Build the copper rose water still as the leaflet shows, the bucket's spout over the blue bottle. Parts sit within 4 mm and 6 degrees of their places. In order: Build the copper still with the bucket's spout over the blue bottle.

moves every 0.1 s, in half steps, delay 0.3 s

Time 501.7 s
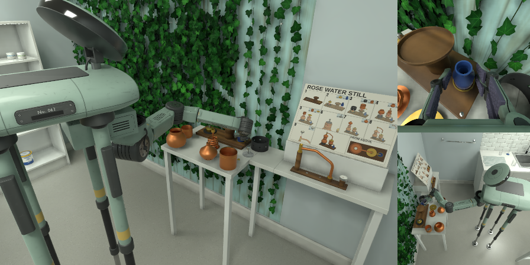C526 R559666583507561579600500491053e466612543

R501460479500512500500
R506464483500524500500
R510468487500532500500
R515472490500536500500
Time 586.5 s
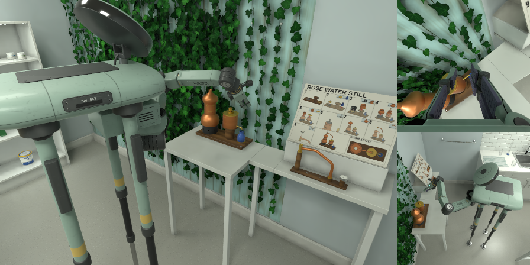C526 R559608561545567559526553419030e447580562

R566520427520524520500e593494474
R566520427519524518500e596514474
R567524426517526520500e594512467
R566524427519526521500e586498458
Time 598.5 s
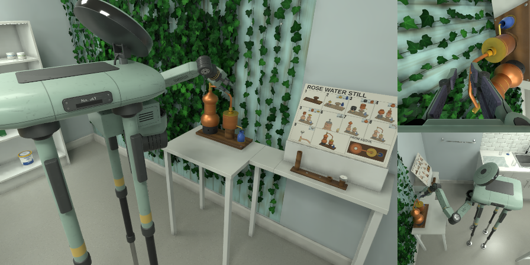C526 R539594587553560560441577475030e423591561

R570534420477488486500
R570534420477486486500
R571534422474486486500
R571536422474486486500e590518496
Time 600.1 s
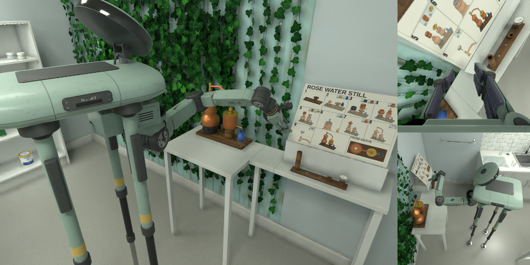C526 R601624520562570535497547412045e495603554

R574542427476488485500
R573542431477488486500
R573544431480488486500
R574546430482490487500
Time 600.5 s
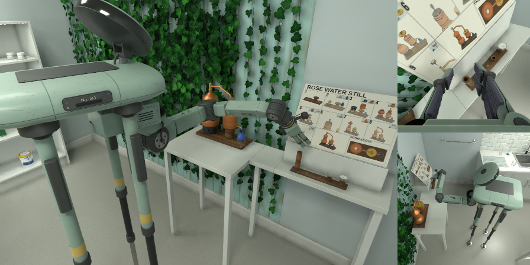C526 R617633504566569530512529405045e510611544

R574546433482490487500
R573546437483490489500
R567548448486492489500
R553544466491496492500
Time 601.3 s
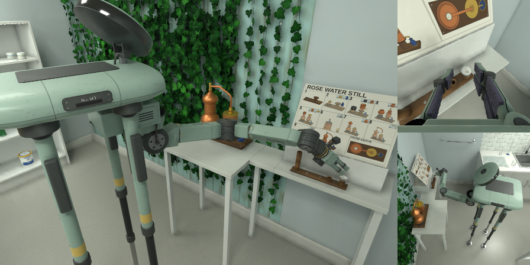C526 R647653478572565523529502404045e530624516

hold
hold
hold
hold
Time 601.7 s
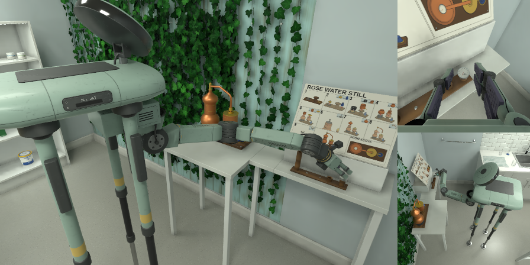C526 R650656478573564523530500404045e530625514

hold
R507512504
R514526506
R517534506501502499500
R518534507
R517530508
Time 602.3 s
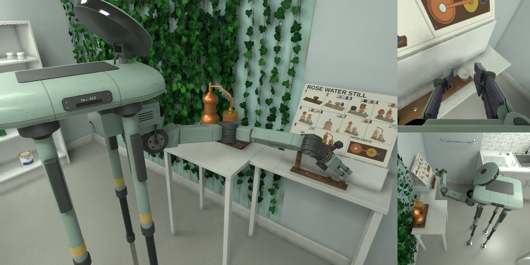C526 R651658479573564523530500404045e530626514

R513524504
R507512501
R503504500
hold
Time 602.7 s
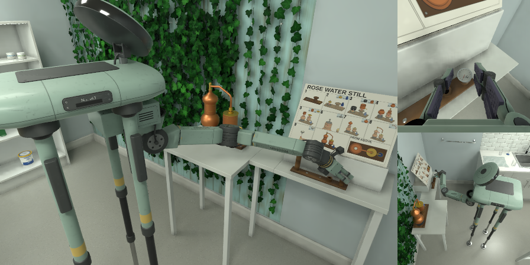C526 R655665480574564522529500404045e531628511

R500500500500500500479
hold
hold
hold
hold
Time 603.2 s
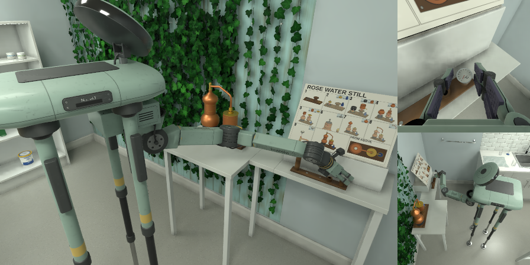C526 R655666480574564522529500404044e531629510

hold
hold
hold
R500498500
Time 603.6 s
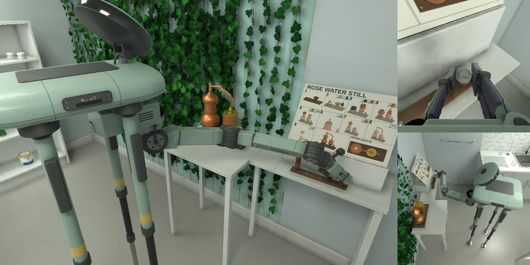C526 R655666480574564522529500404032e531629510

R500490500
R500478500
R500470500
R500468500
R500470500
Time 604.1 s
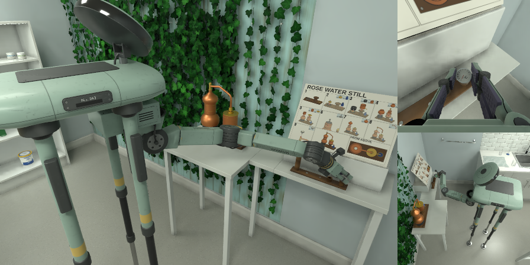C526 R656665480574564522529500404031e531629510

R500474500
R500484500
hold
hold
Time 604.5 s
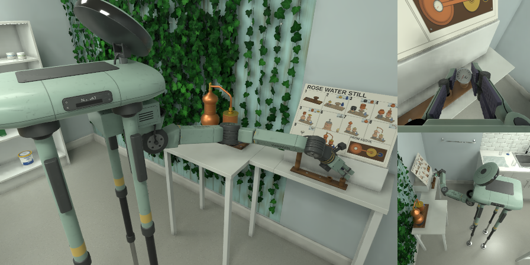C526 R655659480574564522529501404031e532626511

R497486503
R490470510
R473456527
R458450543
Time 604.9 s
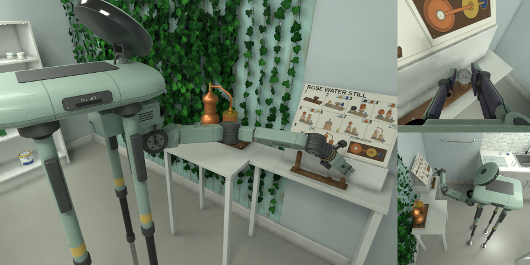C526 R656657480574564522529500404031e532625511

R444448560
R434448570
R430450574
R429450576
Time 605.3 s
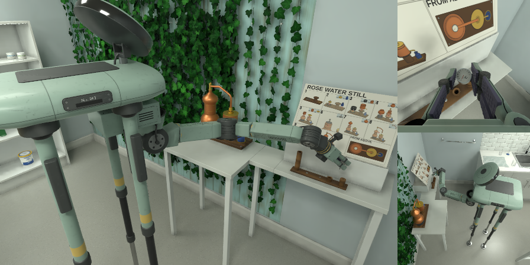C526 R650648485574563522529500404031e529622519

R430454574
R427452577
R427454574
R427454577
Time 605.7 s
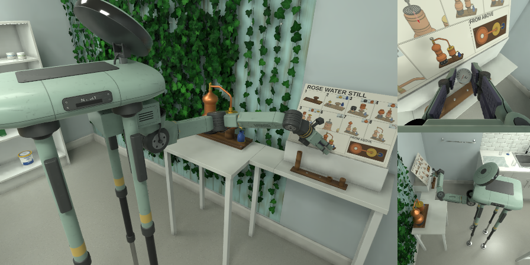C526 R635638500574563522528500404031e517620536

R430458574
R427458577
R426460576
R424458577
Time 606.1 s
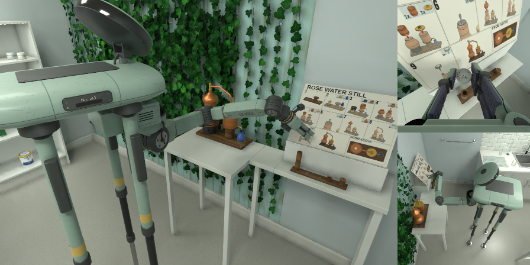C526 R619627516574563522529500404031e503618550

R429458576
R427458577e428500530
R427460577
R426460578
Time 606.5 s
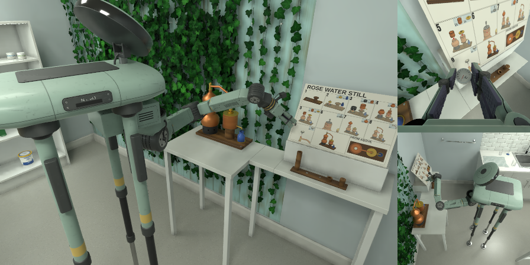C526 R603619531574563522529500404031e487617559

R424460577
R426462576
R426462578
R426462578
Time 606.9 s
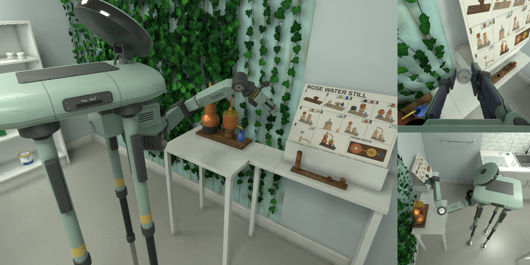C526 R587610547574564522529500404031e470617565

R426462578
R426462578e441500503
R424462577e449500500
R427464574
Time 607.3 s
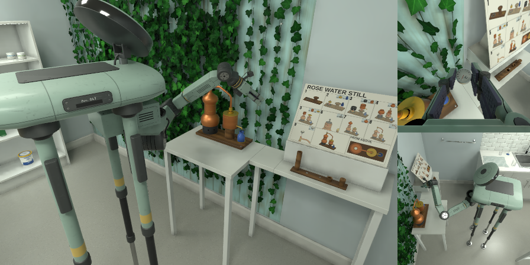C526 R571601563574564522529500404031e455616568

R429466576500498500500
R426468578
R426466578
R424466577
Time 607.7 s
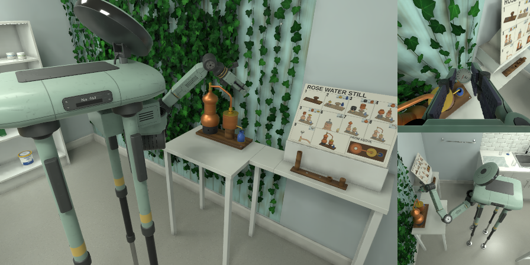C526 R554593580574564522528500404031e443616568

R426468576
R423470578e475486497
R423472578
R424476577
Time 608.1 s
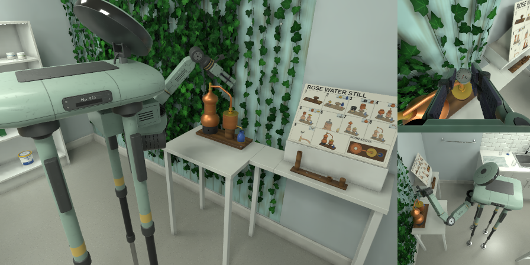C526 R538586596574564522529500404031e434614567

R436484568
R450498554
R468510536
R483520517
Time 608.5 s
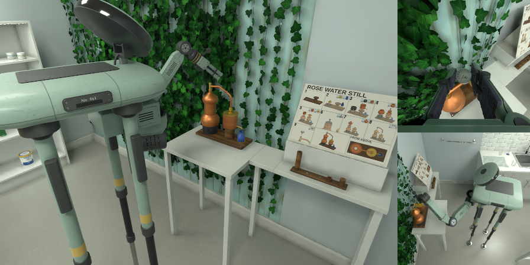C526 R521580612574564522529500404031e428610565

R494516506
hold
hold
hold
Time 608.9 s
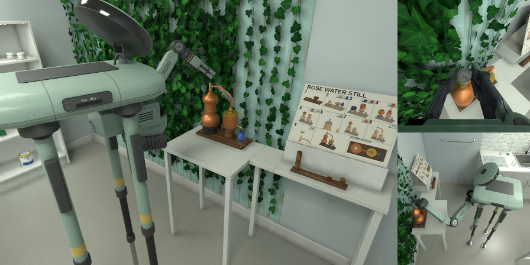C526 R513582620574564522529500404031e425611565

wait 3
R500508500
R499518499
R500522500
R500520500
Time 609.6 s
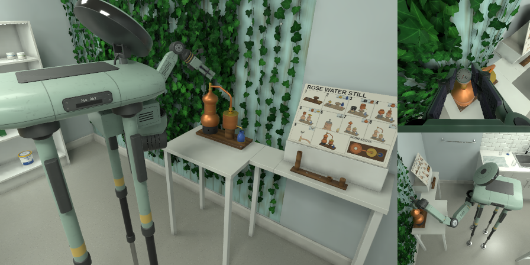C526 R513582620574564523529500404031e425611565

R500522500
R500524500
R500520500
R500518500
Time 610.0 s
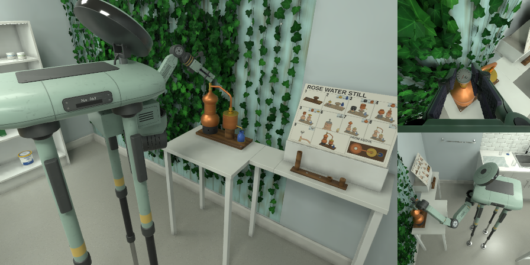C526 R513587620574564523529500404031e424614564

hold
R500504500
R499500499501500501500
hold
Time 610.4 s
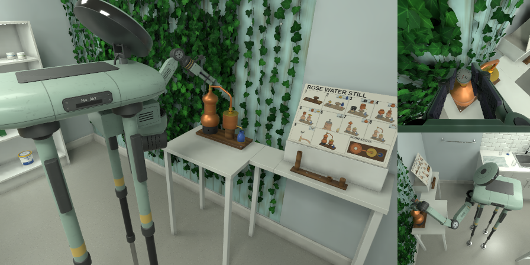C526 R513591620574564523529500404031e423618564

R500500500500500500513
hold
hold
hold
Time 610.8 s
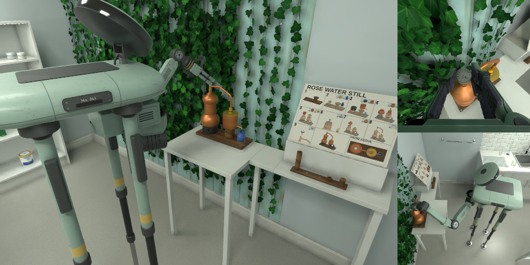C526 R513591620573564523529501404031e423618564

R500498500
R493490499
R487478496
R479468490
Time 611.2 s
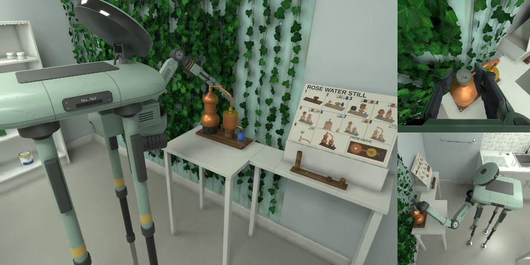C526 R513591620574564523529501404044e423618564

R473462485500500500540
R466460472500500500540e484484496
R461458456500500500540e480486495
R461462448499500501540
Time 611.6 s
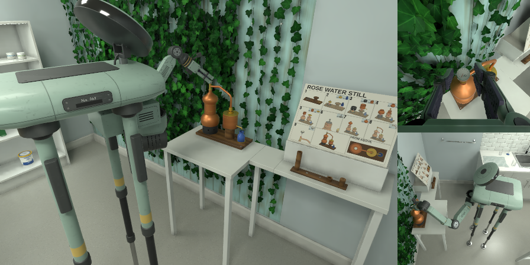C526 R510586619574564523529501404044e422616564

R464468448499500501540
R473478459500500500540
R483486472500502500540
R491496486499502501535
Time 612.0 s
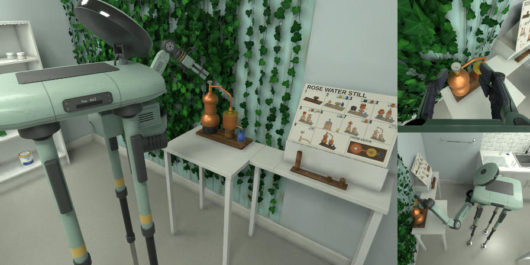C526 R502578609573564523530501404072e417613562

hold
R500500500500500500500
hold
hold
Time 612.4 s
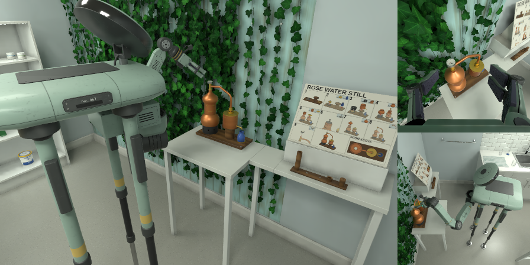C526 R499576604573564523529501404107e414612561

hold
hold
hold
hold
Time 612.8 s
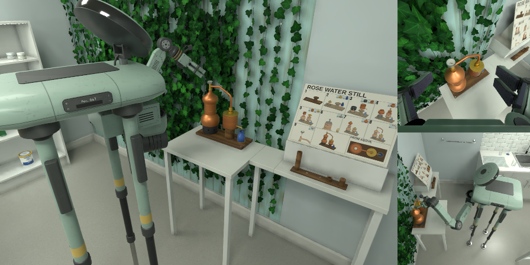C526 R499575604573564523529501404120e414612561

hold
hold
hold
hold
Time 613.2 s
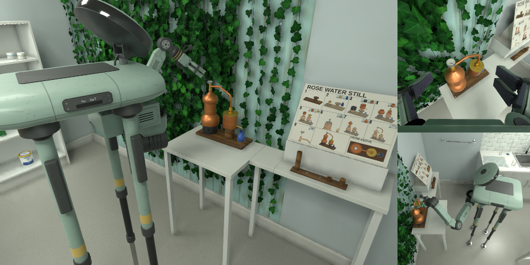C526 R499575604573564523529501404120e414612561

hold
hold
hold
hold
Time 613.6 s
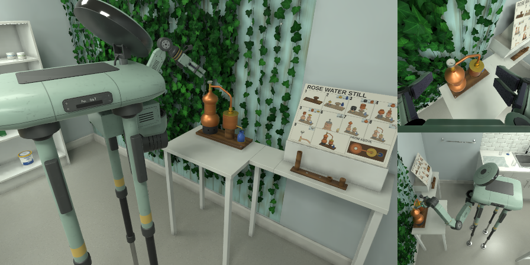C526 R499575604573564523529501404120e414612561

done
